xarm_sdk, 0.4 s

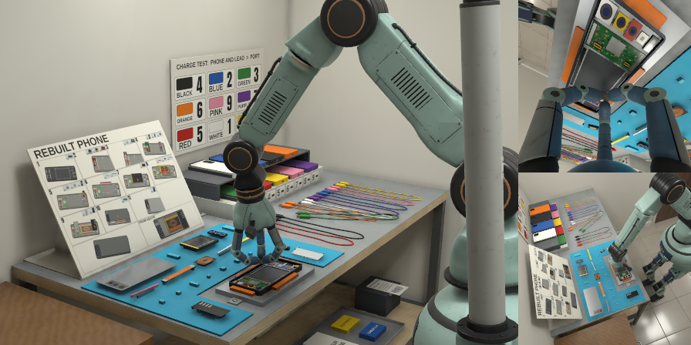R 436 14 37, -7 -18 -98, 100 -1 -6, 11, tips 0 -13 133, 12 7 133, -12 7 133. Base. Camera -320 1192 614, 53 -81 -26, -84 -55 1
arm.set_servo_cartesian([435.8, 14.3, 37.4, -176.2, 10.6, 89.9])
arm.set_gripper_position(69)
arm.move_thumb(0.0, -13.5, 133.4)
arm.move_index(12.1, 6.9, 133.3)
arm.move_middle(-12.0, 7.0, 133.4)
base.move(0.0, 0.0, 0.0)

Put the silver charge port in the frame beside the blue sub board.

arm.set_servo_cartesian([405.5, -47.0, 32.1, -174.7, 14.2, 90.7])
arm.set_gripper_position(0)
arm.move_thumb(0.0, -10.3, 131.5)
arm.move_index(7.8, 4.8, 130.4)
arm.move_middle(-7.9, 4.8, 130.5)
